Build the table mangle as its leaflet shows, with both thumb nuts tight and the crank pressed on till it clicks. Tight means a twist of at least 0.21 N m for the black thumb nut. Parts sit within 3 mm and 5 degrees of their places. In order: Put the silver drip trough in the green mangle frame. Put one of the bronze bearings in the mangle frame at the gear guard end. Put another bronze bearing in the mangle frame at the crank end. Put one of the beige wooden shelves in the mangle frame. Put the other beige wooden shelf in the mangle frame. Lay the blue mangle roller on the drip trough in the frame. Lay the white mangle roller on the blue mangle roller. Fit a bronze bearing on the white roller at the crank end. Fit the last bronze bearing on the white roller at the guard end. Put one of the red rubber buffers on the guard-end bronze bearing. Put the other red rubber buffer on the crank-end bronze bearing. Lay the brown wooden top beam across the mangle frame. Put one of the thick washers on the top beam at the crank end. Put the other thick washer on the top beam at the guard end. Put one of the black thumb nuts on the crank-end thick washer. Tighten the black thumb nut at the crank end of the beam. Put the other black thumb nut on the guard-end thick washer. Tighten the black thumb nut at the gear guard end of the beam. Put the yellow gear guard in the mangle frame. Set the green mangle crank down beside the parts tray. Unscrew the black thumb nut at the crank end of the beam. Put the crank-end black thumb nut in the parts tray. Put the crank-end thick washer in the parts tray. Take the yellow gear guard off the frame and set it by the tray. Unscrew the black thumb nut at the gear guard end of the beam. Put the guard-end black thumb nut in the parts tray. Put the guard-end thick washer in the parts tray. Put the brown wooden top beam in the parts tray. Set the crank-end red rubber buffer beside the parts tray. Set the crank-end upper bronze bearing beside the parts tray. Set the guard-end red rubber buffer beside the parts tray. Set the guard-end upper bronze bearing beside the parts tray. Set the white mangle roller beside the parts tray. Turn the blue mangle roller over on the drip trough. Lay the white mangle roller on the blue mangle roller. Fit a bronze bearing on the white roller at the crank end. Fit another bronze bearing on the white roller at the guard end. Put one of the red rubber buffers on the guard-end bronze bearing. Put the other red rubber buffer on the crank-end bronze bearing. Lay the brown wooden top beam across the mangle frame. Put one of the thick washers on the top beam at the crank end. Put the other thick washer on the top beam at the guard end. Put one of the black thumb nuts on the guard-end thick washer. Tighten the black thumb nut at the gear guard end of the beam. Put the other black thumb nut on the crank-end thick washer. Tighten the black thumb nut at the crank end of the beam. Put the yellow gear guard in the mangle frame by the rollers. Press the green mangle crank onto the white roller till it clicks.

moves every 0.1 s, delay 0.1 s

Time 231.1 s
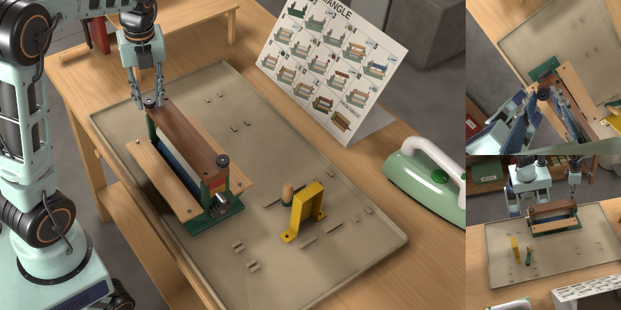C548 R447722491499600499583501555035e418618416

R500500500501446500500
R500500500500446499500
R500500500500446499500
R500500500500446500500
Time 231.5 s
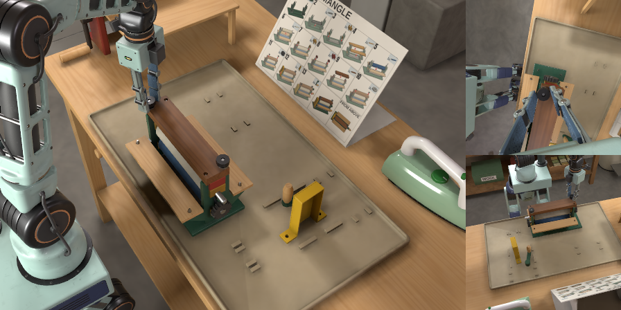C548 R447722491500600500518501598035e418618416

R500500500500446500500
R500500500500446500500
R500500500500446500500
R500500500500449500487
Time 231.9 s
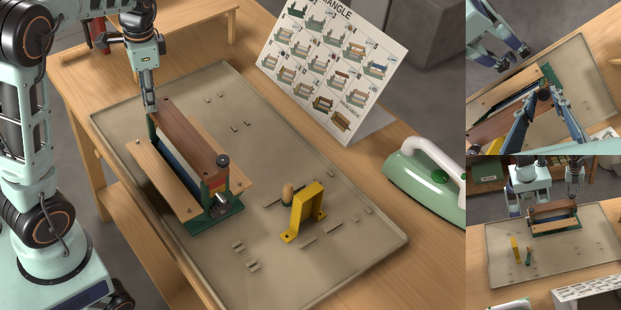C548 R447721491499600499441500581035e419618415

R500500500500468500500
R500500500500492500500
R500500499500521500500
R500500499500542500500
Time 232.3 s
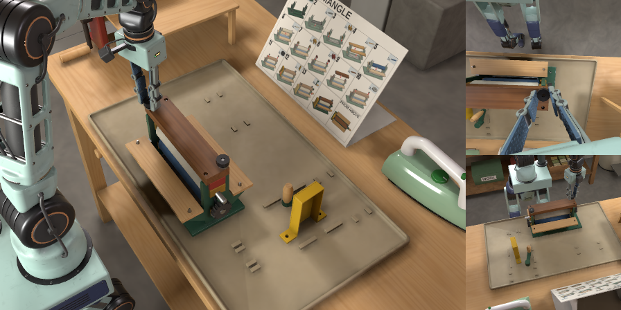C548 R447722492499600499430500571027e419618415

R500500499500551500500
R500500499500552500500
R500500500500552500500
R500500500500552500500
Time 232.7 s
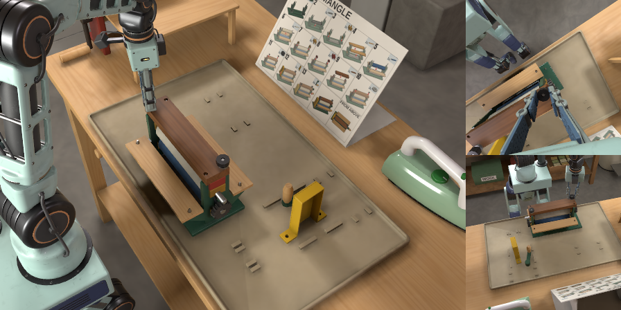C548 R447722492499600500489500599027e419618416

R500500500500552500500
R501500499500553500500
R501500499500553500500
R500500500500552500500
